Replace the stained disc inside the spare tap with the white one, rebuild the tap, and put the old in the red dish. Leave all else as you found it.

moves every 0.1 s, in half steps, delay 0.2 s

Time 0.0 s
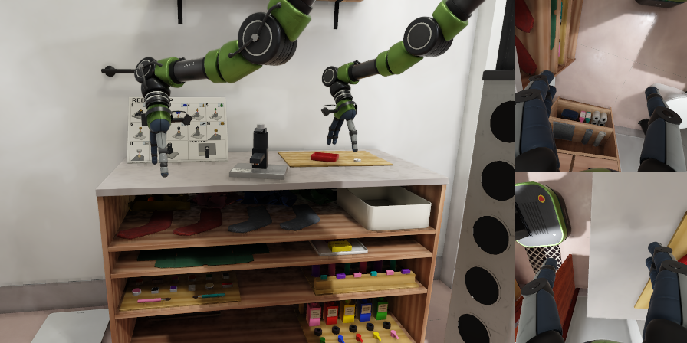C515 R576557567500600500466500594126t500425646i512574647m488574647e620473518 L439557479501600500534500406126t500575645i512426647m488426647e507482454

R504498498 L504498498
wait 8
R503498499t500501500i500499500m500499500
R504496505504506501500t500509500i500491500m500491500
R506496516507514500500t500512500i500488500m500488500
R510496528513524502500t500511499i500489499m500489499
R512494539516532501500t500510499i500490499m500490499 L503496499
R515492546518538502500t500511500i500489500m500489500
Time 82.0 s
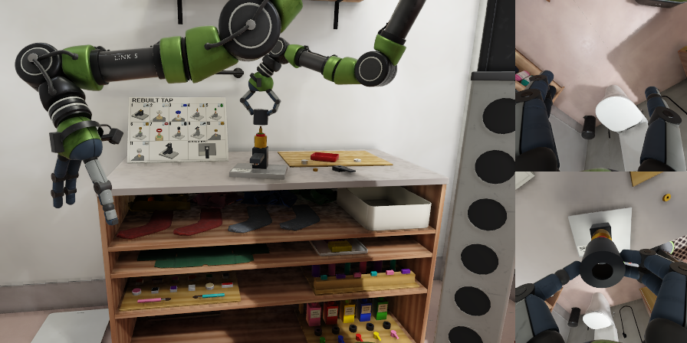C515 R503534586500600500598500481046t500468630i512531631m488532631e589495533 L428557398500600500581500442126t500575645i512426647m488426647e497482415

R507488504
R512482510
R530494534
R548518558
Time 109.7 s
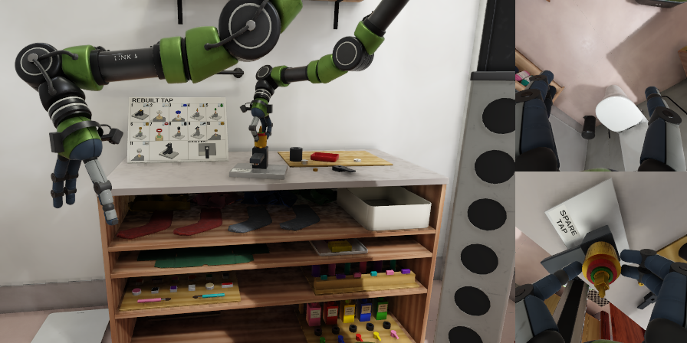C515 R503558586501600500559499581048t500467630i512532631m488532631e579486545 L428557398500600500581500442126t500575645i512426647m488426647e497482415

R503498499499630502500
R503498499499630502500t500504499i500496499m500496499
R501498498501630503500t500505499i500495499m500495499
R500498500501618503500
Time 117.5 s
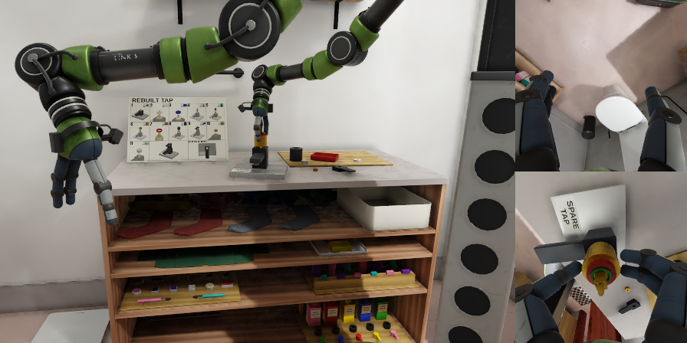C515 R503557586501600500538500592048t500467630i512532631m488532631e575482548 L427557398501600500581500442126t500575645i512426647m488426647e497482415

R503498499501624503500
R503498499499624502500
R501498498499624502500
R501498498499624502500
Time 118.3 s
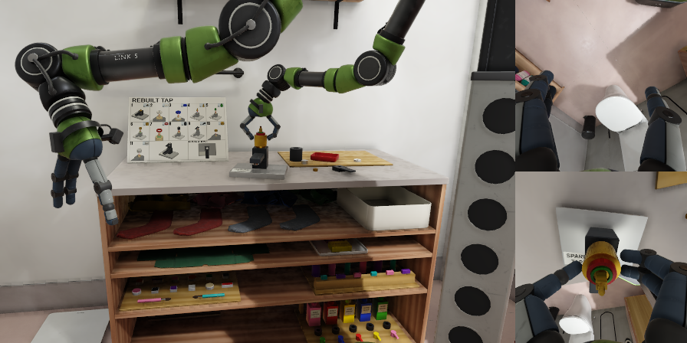C515 R504557586501600500598499480042t500470630i512529631m488529631e591495532 L428557398500600500581500442126t500575645i512426647m488426647e497482415

R501500498500450500500t500504498i500498499m500497499
R503500499500410500500t500507497i500495498m500495498
R503500499500388500500t500508497i500494498m500495498
R503498499499378502500t500508497i500494498m500494498
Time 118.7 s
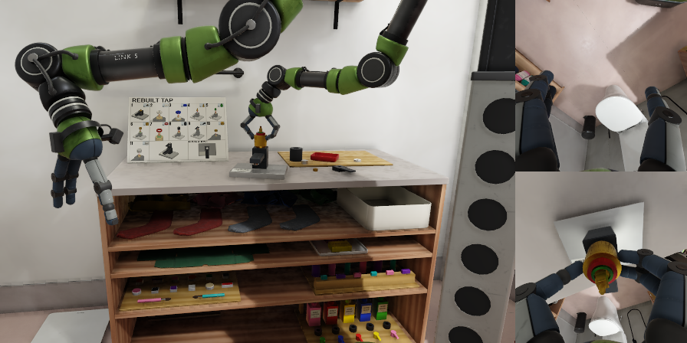C515 R503557586501600500599499485040t500471629i512528630m488528630e590495533 L428557398500600500581500442126t500575645i512426647m488426647e497482415

R503498499499374502500
R503498499499374502500
R503496499499374502500m500495499
R503496499497374501500
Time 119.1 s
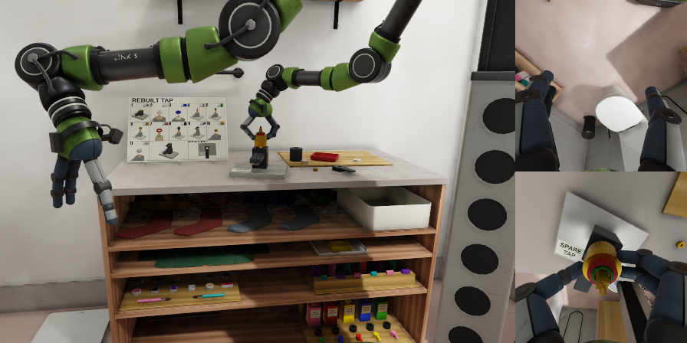C515 R504557586501600501585499552038t500472629i512527630m488527630e583490541 L428557398500600500581500442126t500575645i512426647m488426647e497482415

R504496501497382501500
R503496502497396501500
Rt500504499i500497499m500497499
R502496501498486499500t500501500i500500501m500499500
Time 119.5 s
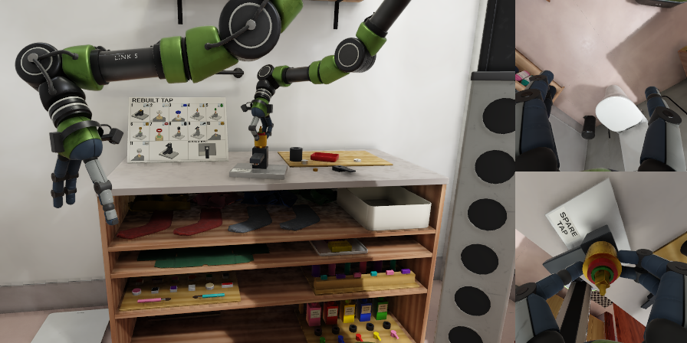C515 R504557586500600500532500595038t500472629i512527630m488527630e573481549 L428557398500600500581500442126t500575645i512426647m488426647e497482415

R502498501500534500500t500499500i500502500m500502500
R502498501500570500500t500498500i500503500m500503500
R503498499500584500500t500503499i500498499m500498499
R504498501500580500500t500507498i500494499m500494499
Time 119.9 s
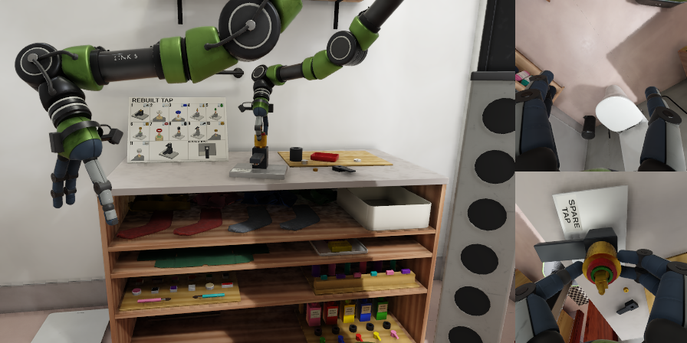C515 R503557586500600500525500597041t500470629i512529630m488529630e574481549 L428557398500600500581500442126t500575645i512426647m488426647e497482415

Rt500510496i500492498m500492498
R503498499500506500500t500508497
R503500499500462500500t500508497m500494499
R503498499500428500500
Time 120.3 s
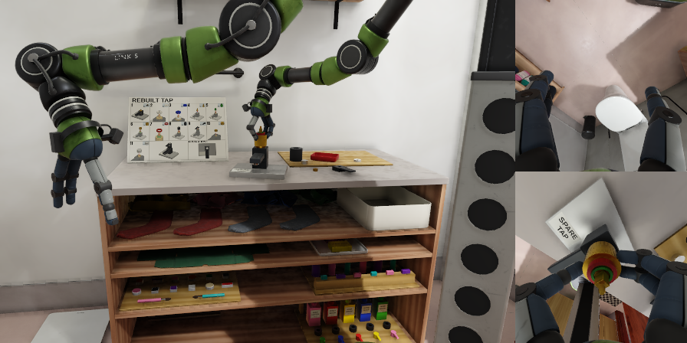C515 R503557586500600500560500580038t500472629i512527630m488527630e579486545 L428557398500600500581500442126t500575645i512426647m488426647e497482415

R503498499499416502500
R504498501499420502500
R503498499499452502500t500504498i500497499m500497499
R503498499500502500500t500501500i500501500m500500501
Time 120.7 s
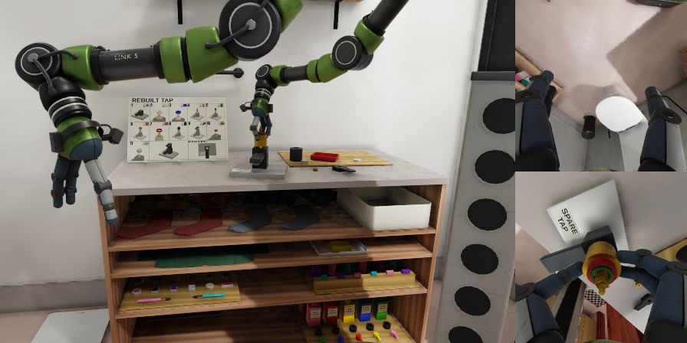C515 R504557586500600500521500598038t500472629i512527630m488527630e572480550 L428557398500600500581500442126t500575645i512426647m488426647e497482415

R503500499500552500500t500499500i500502500m500502500
R503500499500590500500t500497500i500503500m500503500
R503500499500612500500t500497501i500503500m500503500
R503498499499622502500
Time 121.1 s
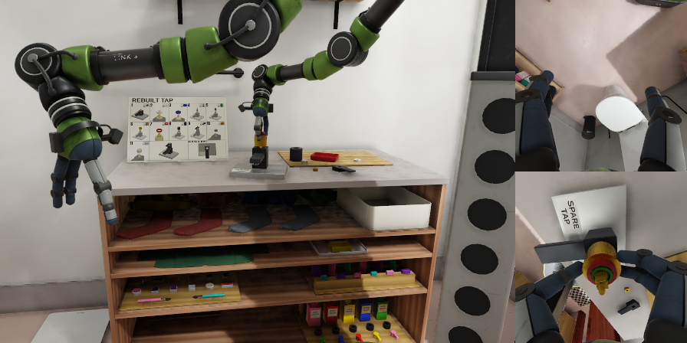C515 R503557586500600500530500596041t500470629i512528630m488529631e575482548 L427557398500600500581500442126t500575645i512426647m488426647e497482415

R503498499499624502500i500502501m500502501
R503498499499626502500t500499500i500502501
R503498499499626502500t500499500
R503498499501626503500
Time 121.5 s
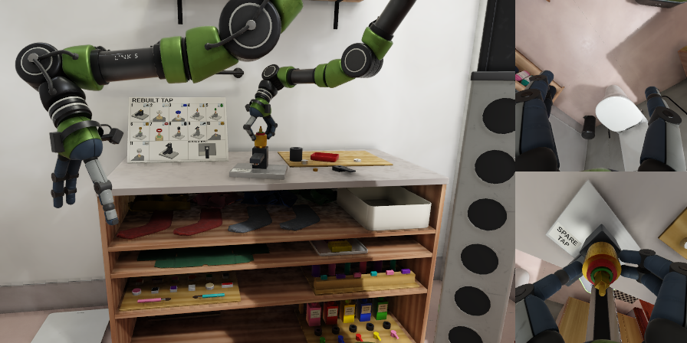C515 R503557586501600500588499547047t500467630i512531631m488532631e585491539 L428557398500600500581500442126t500575645i512426647m488426647e497482415

R501498498501616503500t500505500i500495500m500496500
R500498500501602503500m500496499
R500498500501574503500i500495499
R502498501502538501500t500501499i500500499m500499499
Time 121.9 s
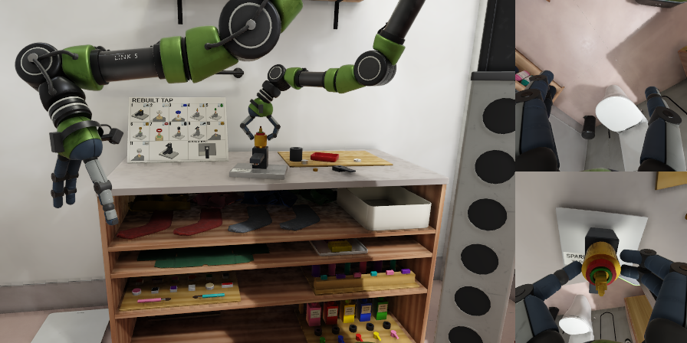C515 R504557586501600500599499487044t500469630i512530631m488530631e591495532 L428557398500600500581500442126t500575645i512426647m488426647e497482415

R503498499500498500500t500504498i500498499m500497499
R503498499500462500500t500507496i500496498m500494498
R503498499500430500500t500508496i500494498m500494498
R504498498500402500500t500508497i500493498m500493498
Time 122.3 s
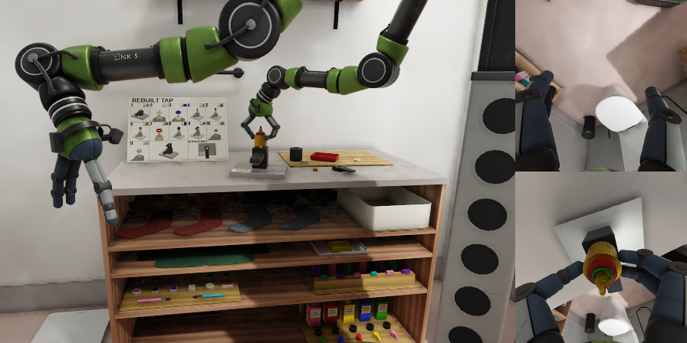C515 R503557586500600500595500468040t500471629i512528630m488529631e591495531 L428557398500600500581500442126t500575645i512426647m488426647e497482415

R503498499500382500500
R503498499499372502500
R503498499499370502500
R503498499498370503500
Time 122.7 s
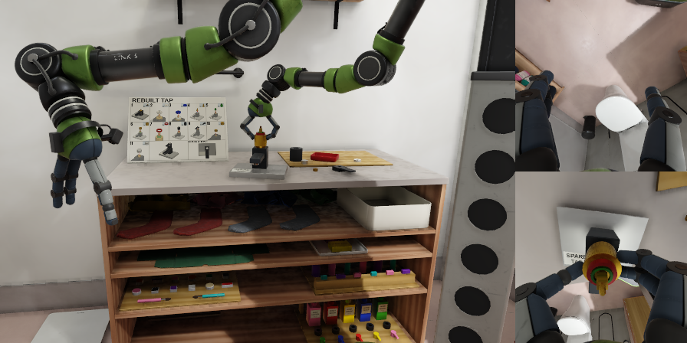C515 R503557586501600501595499532038t500472629i512527630m488527630e587492537 L428557398500600500581500442126t500575645i512426647m488426647e497482415

R503498499497378501500
R503498499497392501500
R503496499497412501500
R503492499497430501500
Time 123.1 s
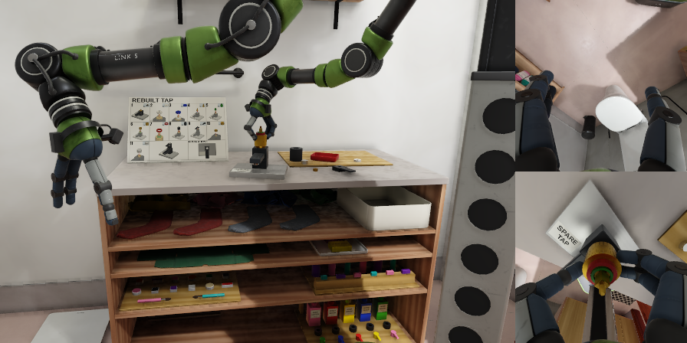C515 R503557586500600501558499582038t500472629i512527630m488527630e578485546 L428557398500600500581500442126t500575645i512426647m488426647e497482415

R504488501498444499500
R504484501500450500500
R504484498500460500500
hold
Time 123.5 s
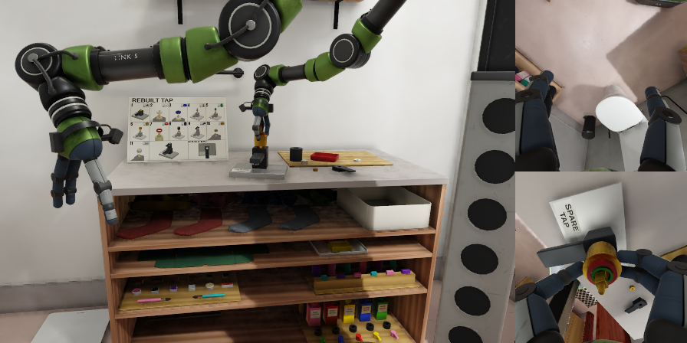C515 R504556586500600500517500599038t500472629i512527630m488527630e572479550 L427557398500600500581500442126t500575645i512426647m488426647e497482415

hold
hold
hold
R503494502
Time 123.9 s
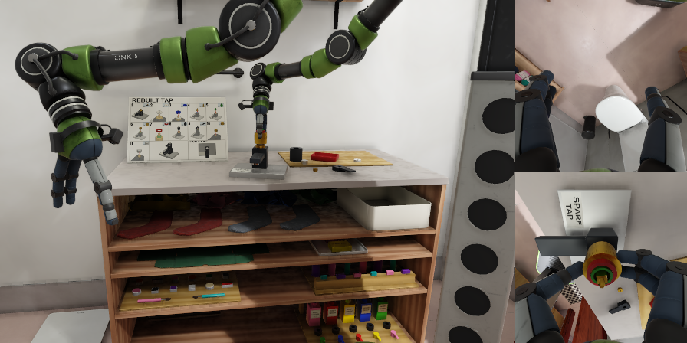C515 R504555586500600500506500600038t500472629i512527630m488527630e570478550 L428557398500600500581500442126t500575645i512426647m488426647e498482415

R503486502500504500500
R503472502500510500500
R504450498500518500500
R504428498500528500500
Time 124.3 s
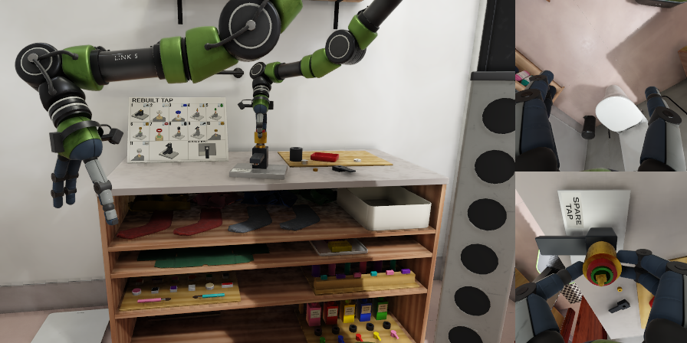C515 R504554586500600500508500600038t500472629i512527630m488527630e571478550 L428557398501600500581500442126t500575645i512426647m488426647e497482415

R504414498500532500500
R504410501500536500500
R507422507500534500500
R513442513500534500500
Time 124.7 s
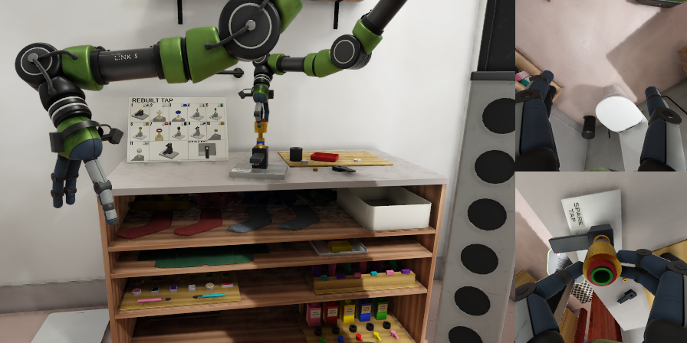C515 R504541586500600500525500597038t500472629i512527630m488527630e575482548 L428557398500600500581500442126t500575645i512426647m488426647e497482415

R518470524500538500500
R522494529500544500500
R525508531500546500500
R525514531500548500500
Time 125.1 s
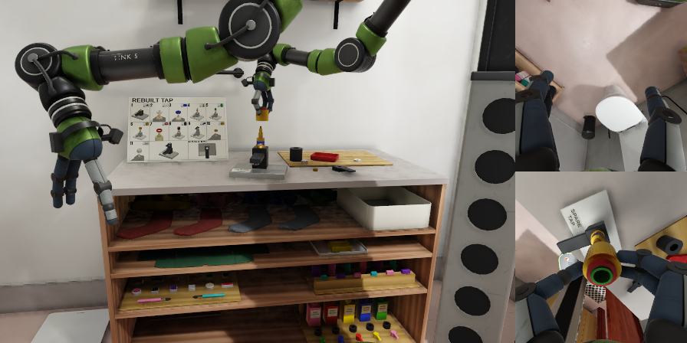C515 R506535589500600500545500589038t500472629i512527630m488527630e578485547 L427557398501600500581500442126t500575645i512426647m488426647e497482415

R525516531500548500500
R523518530502548501500
R522518531502548501500
R522518531502548501500
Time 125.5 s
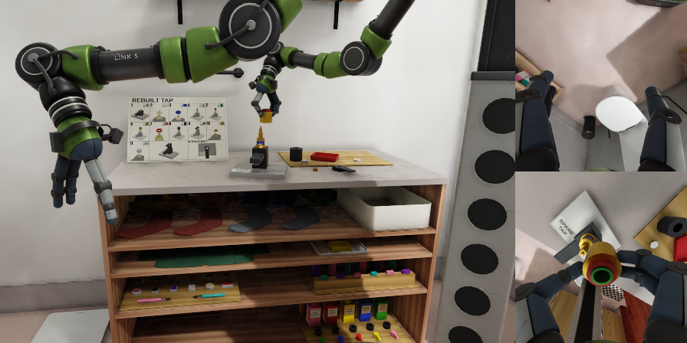C515 R509537594500600500568500573038t500472629i512527630m488527630e583487546 L428557398500600500581500442126t500575645i512426647m488426647e497482415

R524518533502548501500
R524516533501548503500
R525520531499548502500
R523520530500546500500
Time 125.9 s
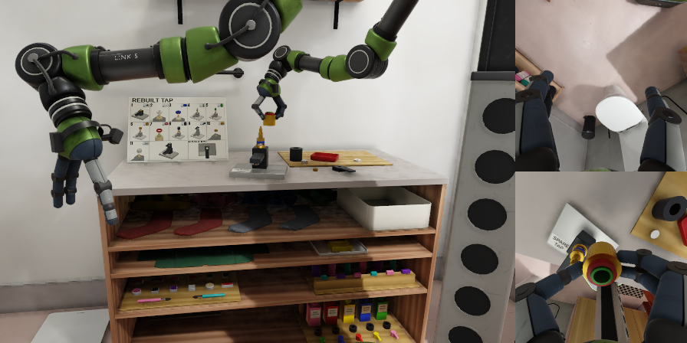C515 R513541600500600500588500548038t500472629i512527630m488527630e587489545 L428557398500600500581500442126t500575645i512426647m488426647e497482415

R523522530500548500500
R523526530502548501500
R522530531502548501500
R524534533502548501500
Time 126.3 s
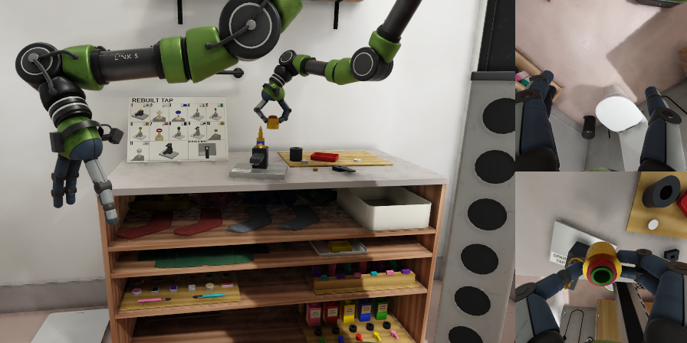C515 R517546605500600500597500522038t500472629i512527630m488527630e590491544 L428557398500600500581500442126t500575645i512426647m488426647e497482415

R524544533502548501500
R523554530500546500500
R520566528500542500500
R518574524502534501500
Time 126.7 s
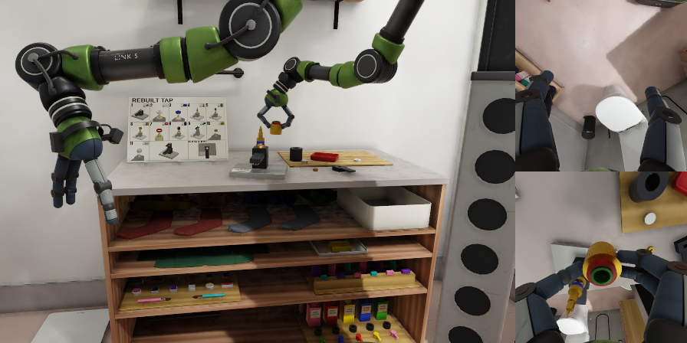C515 R520554611500600500600500495038t500472629i512527630m488527630e593492543 L428557398500600500581500442126t500575645i512426647m488426647e497482415

R513584516502524501500
R509588508
R505588503t500507498m500494497
R503586499
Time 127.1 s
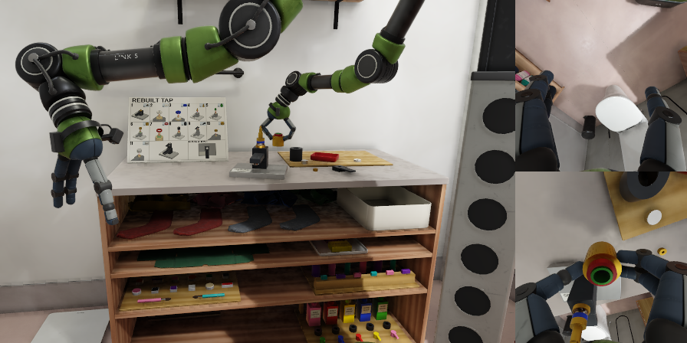C515 R522566613500600500598500482038t500472629i512527630m488527630e593492544 L428557398500600500581500442126t500575645i512426647m488426647e497482415

R504576498
R503562499
R504544498
R503530499t500505498i500496498m500495498
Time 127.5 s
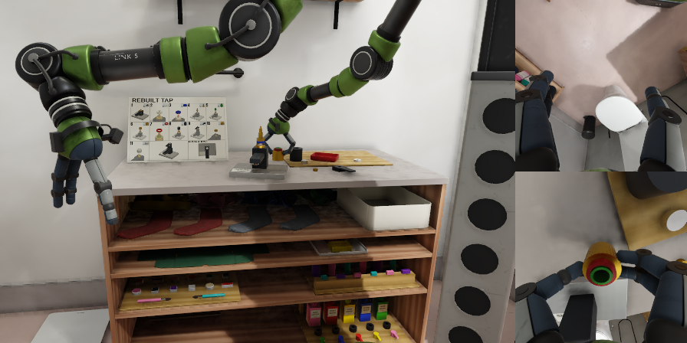C515 R522580613500600500598500482038t500472629i512527630m488527630e589489548 L428557398500600500581500442126t500575645i512426647m488426647e497482415

R503516499t500502500i500498500m500498500
R502506501t500499500i500501500m500501500
Rt500498500i500502500m500502500
Rt500497500i500503500m500503500
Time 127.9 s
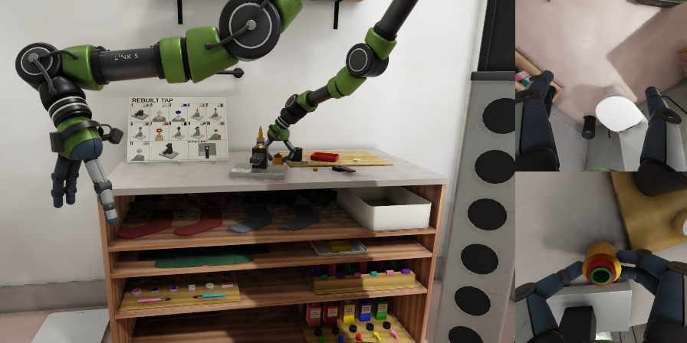C515 R522584614500600501598501482040t500471629i512528630m488528630e587487550 L428557398500600500581500442126t500575645i512426647m488426647e497482415

Rt500496502i500504501m500504502
hold
Ri500503502
hold
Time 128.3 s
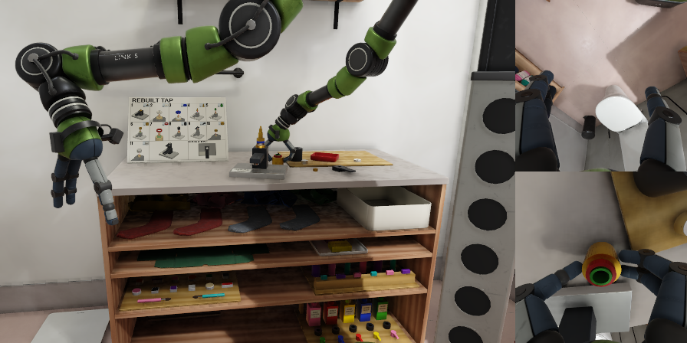C515 R522584614500600501598501482048t500466631i512532631m488532632e587487551 L428557398500600500581500442126t500575645i512426647m488426647e497482415

R502492497500502500500m500501500
R502480497
R503454499
R503422499500500500500
R501392498500496500500
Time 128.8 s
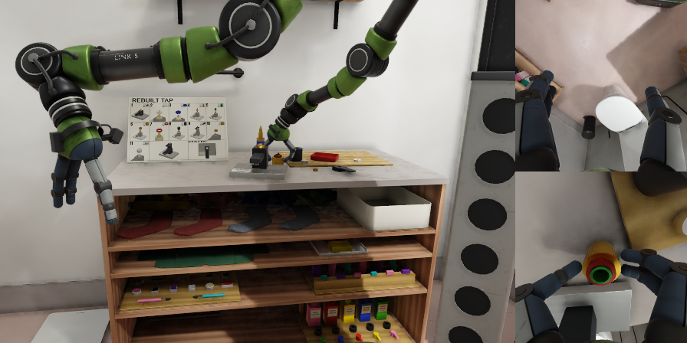C515 R522581613500600501598500481050t500466631i512533633m488533632e589489549 L428557398500600500581500442126t500575645i512426647m488426647e497482415

R498374492500492500500
R492372483500482500500t500508498i500492498m500492498
R484380470499470497500t500512498i500488498m500488498
R478398461499460497500
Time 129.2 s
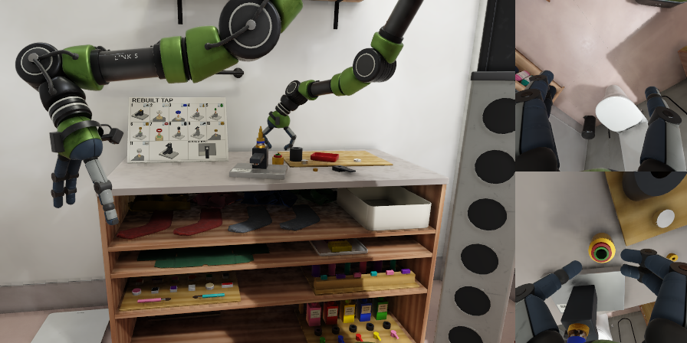C515 R521565613499600501599501484049t500466631i512533633m488533632e593492543 L428557398500600500581500442126t500575645i512426647m488426647e497482415

R474420456499454497500
R474438456498452499500t500505500i500495500m500495500
R474452456498450499500t500501500i500499500m500499500
R471460457498450499500t500504498i500497499m500497499
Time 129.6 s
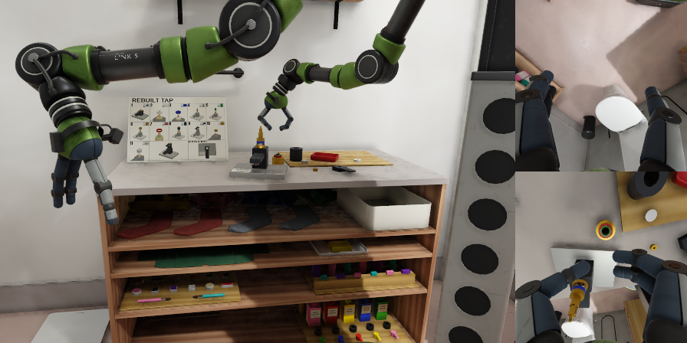C515 R517549607500600501600499506027t500478629i512522631m488522630e592492542 L428557398500600500581500442126t500575645i512426647m488426647e497482415

R472468455500452500500t500501500i500499500m500499500
R472472455500452500500t500504498i500497499m500497499
R474474456498452499500t500501500i500499500m500499500
R474474456498452499500t500503499i500497499m500497499
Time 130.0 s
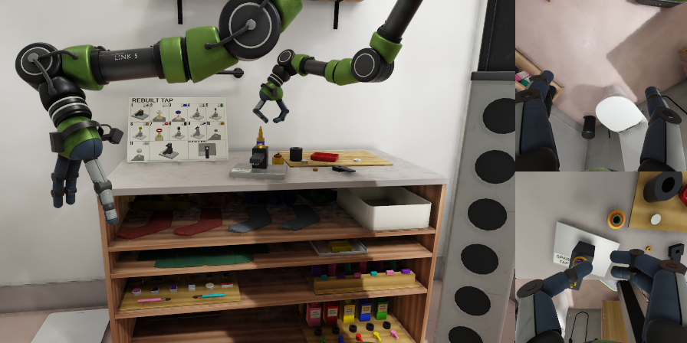C515 R512542599501600502594499534021t500481629i512519630m488519630e589491542 L428557398500600500581500442126t500575645i512426647m488426647e497482415

R474476456498452499500t500499502i500500501m500500501
R472482455498452499500
R472490455498452499500t500498501
R476502463500458500500
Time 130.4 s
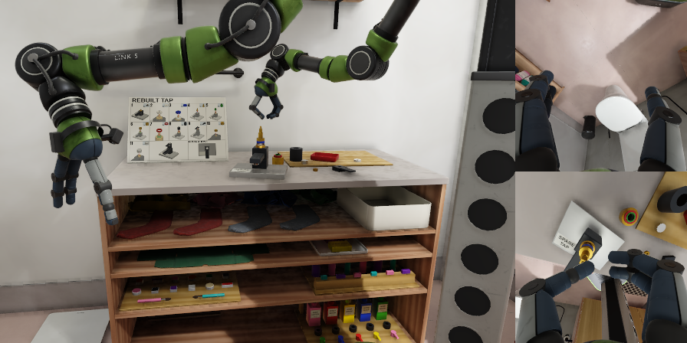C515 R507538591501600501579498562019t500482629i512518631m488518630e584489543 L428557398500600500581500442126t500575645i512426647m488426647e497482415

R488518475500472500500
R494522487500486500500
R501516496
hold
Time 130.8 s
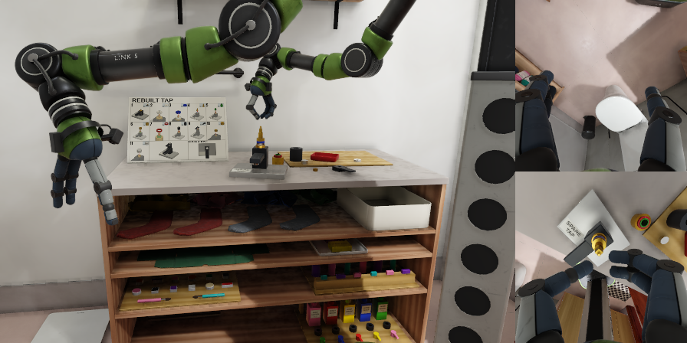C515 R504539586501600502566498575020t500481629i512518631m488518631e581488543 L427557398500600500581500442126t500575645i512426647m488426647e497482415

hold
hold
hold
hold
hold
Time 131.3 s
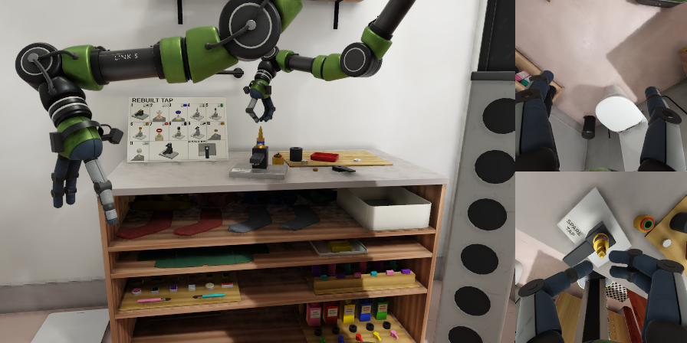C515 R503541586501600502565498576020t500481629i512518631m488518631e581488543 L428557398500600500581500442126t500575645i512426647m488426647e497482415

R503510499
R503522499
R503538499
R503550499
R503554499
R502552501
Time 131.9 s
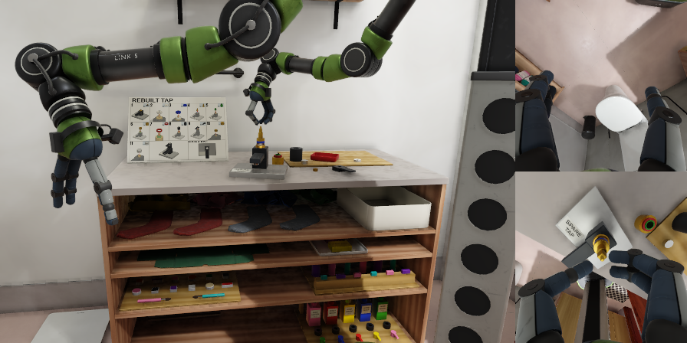C515 R503545586501600502565498576020t500481629i512518631m488518631e581488543 L428557398500600500581500442126t500575645i512426647m488426647e497482415

R503540502
R504528501t500504500i500495500m500496500
R504516501t500505500m500495500
R503508499t500505500i500494500m500495500
